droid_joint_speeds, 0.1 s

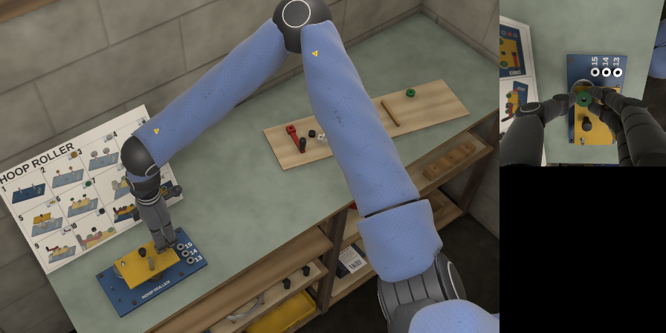R joints -32 121 11 113 -57 14 7, 612 -586 84, 0 0 -100, -52 85 0, 18, tips 0 -22 177, 15 19 178, -15 20 178. Torso joints 561. Base. Camera 376 229 1407, 0 -62 -79, -100 2 -2

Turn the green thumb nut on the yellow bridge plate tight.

[-0.04, -0.14, 0.17, 0.02, -0.18, -0.08, 1.85, 0.98, 0.000, 0.000, 0.000, 0.000, 0.000, 0.000, 0.000, 0.000, 0.000, 0.000, 0.000, 0.000, 0.00]
